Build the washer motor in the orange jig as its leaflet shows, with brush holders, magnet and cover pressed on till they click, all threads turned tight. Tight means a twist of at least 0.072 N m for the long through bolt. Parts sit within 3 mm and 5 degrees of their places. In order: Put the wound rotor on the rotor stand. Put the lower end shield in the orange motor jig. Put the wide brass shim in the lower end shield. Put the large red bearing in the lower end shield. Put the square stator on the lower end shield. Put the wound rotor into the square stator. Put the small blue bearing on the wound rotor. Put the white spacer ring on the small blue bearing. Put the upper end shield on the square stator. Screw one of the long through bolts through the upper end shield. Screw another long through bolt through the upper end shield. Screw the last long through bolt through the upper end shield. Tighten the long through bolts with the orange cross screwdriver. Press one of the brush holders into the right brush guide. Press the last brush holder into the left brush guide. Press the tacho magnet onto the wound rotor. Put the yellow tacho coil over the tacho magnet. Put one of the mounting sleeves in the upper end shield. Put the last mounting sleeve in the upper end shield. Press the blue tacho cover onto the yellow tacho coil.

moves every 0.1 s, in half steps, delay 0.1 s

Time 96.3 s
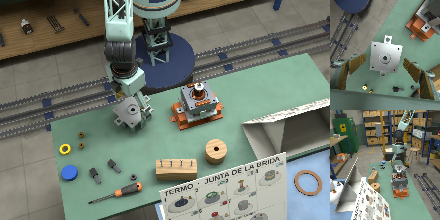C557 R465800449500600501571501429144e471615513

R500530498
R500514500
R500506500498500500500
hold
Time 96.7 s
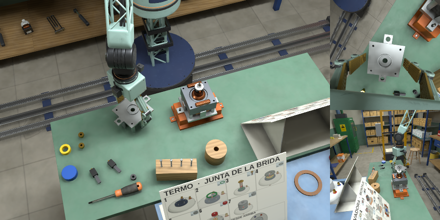C557 R465806449500600501571501429144e471620509

hold
R500500500500500500464
hold
hold
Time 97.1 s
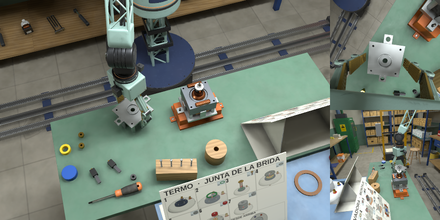C557 R465806449500600500571500429142e471620509

hold
hold
hold
R500496500
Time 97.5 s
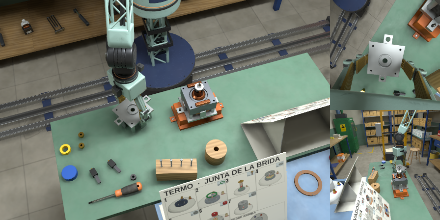C557 R465806449500600500571500429120e471620509

R502484500
R504464500500498500500
R514436500500494500500
R527414503500488500500
R545402505500478500500
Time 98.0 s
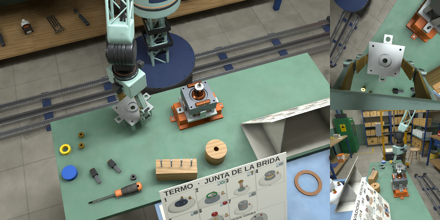C557 R466800449500600500572500431120e472616512

R559402505500472500500
R571408505502468500500
R577412505502464500500
R579416504502462500500
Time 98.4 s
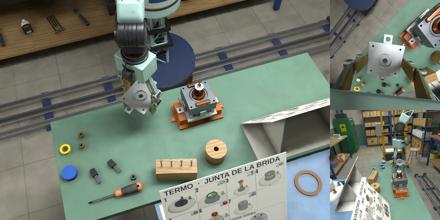C557 R477781450500600499583500445120e480603522

R581418504502462500500
R581418506502462500500
R583418506502460498500
R583418506502460498500
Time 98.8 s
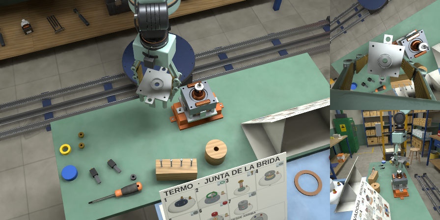C557 R494765452499600500595501470120e490593532

R583420506502462498500
R583420506500462498500
R581426506500462498500
R577442505502462498500
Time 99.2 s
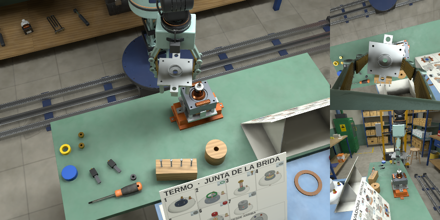C557 R513747454499600500600501501120e501584543

R573462505502466498500
R563492502500472498500
R549516504500478498500
R534550502500484498500
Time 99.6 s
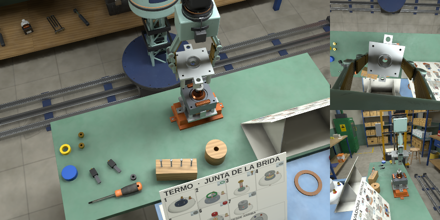C557 R525741455499600500598501522120e506584545

R524572501500488498500
R514576500
R506564501
R500542502
